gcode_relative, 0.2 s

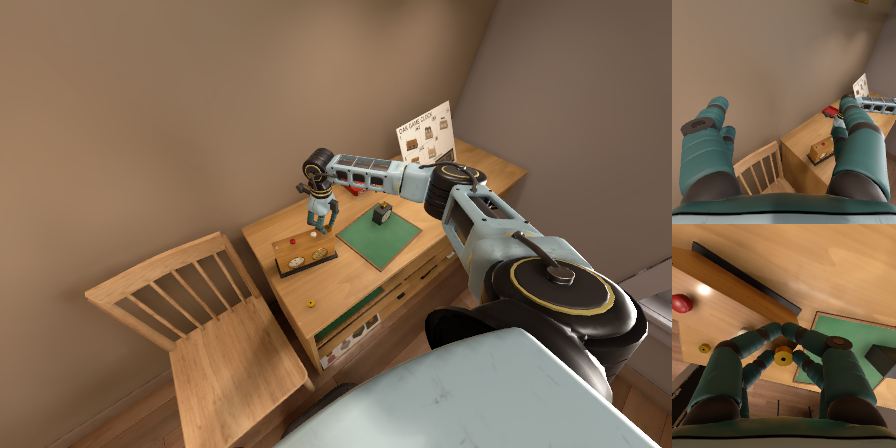R 539 -272 132, 0 0 -100, 38 -92 0, 0, tips 18 -9 129, 19 5 128, -19 16 131, -19 -18 131. L 436 197 561, 79 -60 -14, -61 -79 -1, 112, tips 19 66 131, 19 -66 131, -19 -66 131, -19 66 131. Base. Head -33 48. Camera 119 -43 673, 55 -37 -75, -55 -83 0

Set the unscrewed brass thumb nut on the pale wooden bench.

T1 G91 G1 X-0.2 Y0.1 Z3.2
T1 M100 (middle) 0.0 -0.2 0.9
